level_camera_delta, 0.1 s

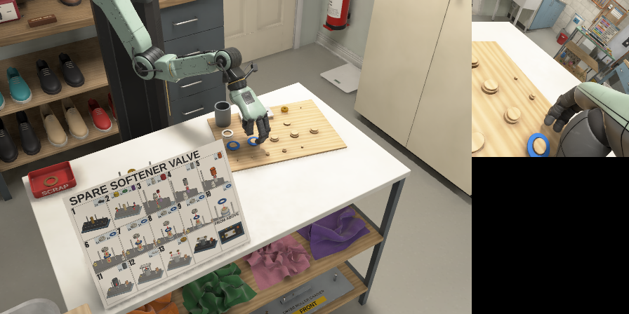R 51 987 1246, 0 100 0, 56 0 -83, 52, tips 20 21 148, 30 92 149, 8 92 150, -13 48 79. Base. Camera 1042, -1 66 75, 100 1 0

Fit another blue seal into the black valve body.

R500517500500500500501t500500500i500500500m500500500r500500500 B500500500
